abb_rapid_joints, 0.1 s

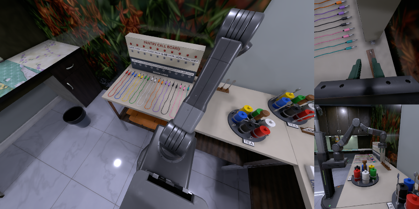R joints 13 52 53 24 78 -100, 678 -118 181, 6 40 -92, 99 -15 0, 28. Torso joints 469. Base. Camera -101 25 699, 53 21 -82, 37 -93 0
MoveAbsJ [13.5,51.7,53.5,24.0,78.0,-100.5], vmax, fine, tool0;
g_MoveTo 27.6;
Set_torso [468.7];
Set_base [0.0,0.0,0.0];

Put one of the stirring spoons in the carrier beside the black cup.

MoveAbsJ [11.6,54.9,48.2,25.2,82.4,-105.0], vmax, fine, tool0;
Set_base [-0.2,0.0,0.0];
